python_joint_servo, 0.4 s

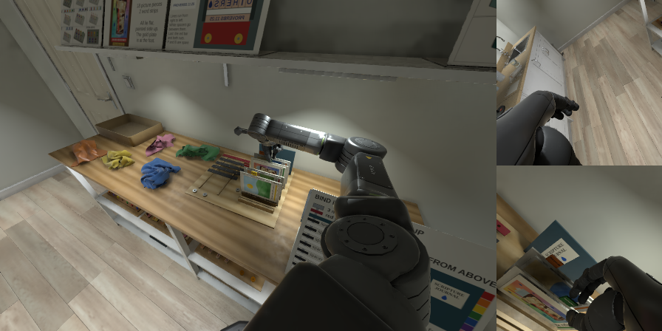R joints 62 73 -60 97 44 -101 81, 425 -547 180, -15 -8 -98, 37 -93 2, 14, tips 15 32 125, 24 61 125, 6 61 125, -10 40 66, -22 39 59. L joints 98 94 -59 141 83 -105 70, 276 381 343, 0 0 -100, -87 -50 0, 96, tips 15 12 123, 21 -106 124, 4 -106 125, -13 -107 122, -28 -104 102. Torso joints 375. Base. Head -43 39. Camera 53 -59 620, 57 -53 -62, -68 -73 0
right.servo_j([1.084, 1.275, -1.041, 1.689, 0.763, -1.761, 1.409])
right.gripper.move(0.014)
right.move_thumb(0.015, 0.032, 0.125)
right.move_index(0.024, 0.061, 0.125)
right.move_middle(0.006, 0.061, 0.125)
right.move_ring(-0.010, 0.040, 0.066)
right.move_little(-0.022, 0.039, 0.059)
left.servo_j([1.710, 1.639, -1.026, 2.460, 1.457, -1.837, 1.230])
left.gripper.move(0.096)
left.move_thumb(0.015, 0.012, 0.123)
left.move_index(0.021, -0.106, 0.124)
left.move_middle(0.004, -0.106, 0.125)
left.move_ring(-0.013, -0.107, 0.122)
left.move_little(-0.028, -0.104, 0.102)
torso.move(0.375)
base.move(0.000, 0.000, 0.000)
head.move(-0.753, 0.673)

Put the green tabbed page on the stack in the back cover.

right.servo_j([1.025, 1.271, -1.059, 1.685, 0.737, -1.700, 1.459])
right.move_index(0.023, 0.061, 0.126)
right.move_middle(0.006, 0.062, 0.126)
right.move_little(-0.021, 0.039, 0.059)
head.move(-0.751, 0.672)
